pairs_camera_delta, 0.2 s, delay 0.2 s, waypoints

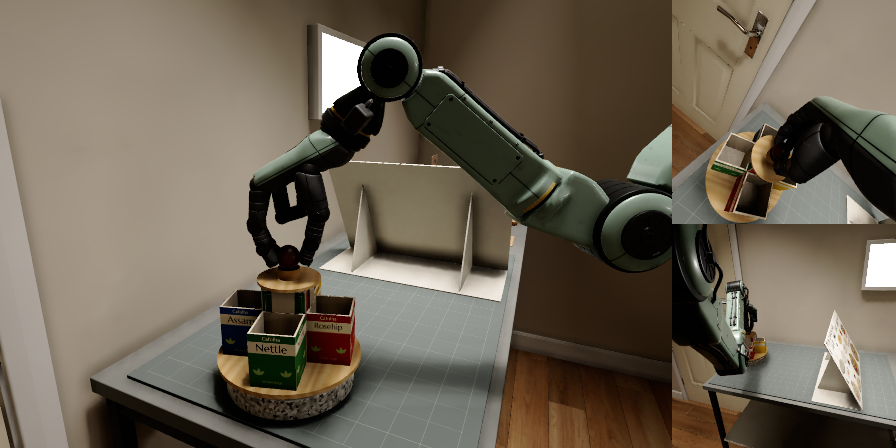R -63 38 548, -1 97 25, -95 -8 29, 22, tips 15 35 148, 32 75 151, 8 76 150, -14 50 71. Base. Camera 375, 0 -97 -26

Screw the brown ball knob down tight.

position x=+0 y=+0 z=-2 rotation rx=+0.3 ry=+35.3 rz=+9.1 grip=-15 thumb thumb_x=+9 thumb_y=+12 thumb_z=-2 index index_x=-2 index_y=-7 index_z=-2 middle middle_x=-1 middle_y=-7 middle_z=-3 ring ring_x=+0 ring_y=+1 ring_z=-3 | base forward=+0 left=+0 turn_left=+0.0
